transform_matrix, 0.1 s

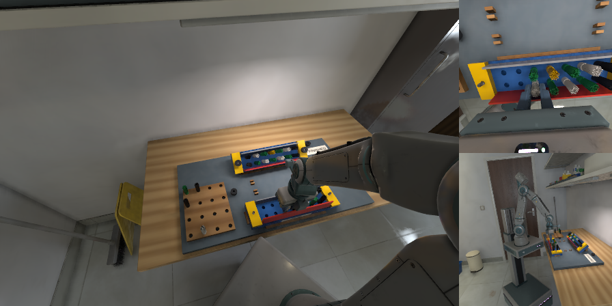R 300 197 83, 0 0 -100, 80 -60 0, 16. Base. Head 40 50. Camera -18 200 670, 49 41 -77, 64 -77 0
matrix: 0.596 0.803 0.000 0.300 0.803 -0.596 -0.001 0.197 -0.001 0.001 -1.000 0.083; gripper: 0.016
base: 0.000 0.000 0.000
head: 0.699 0.877

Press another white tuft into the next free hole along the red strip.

matrix: 0.596 0.803 -0.001 0.300 0.803 -0.596 -0.003 0.197 -0.003 0.001 -1.000 0.084; gripper: 0.031
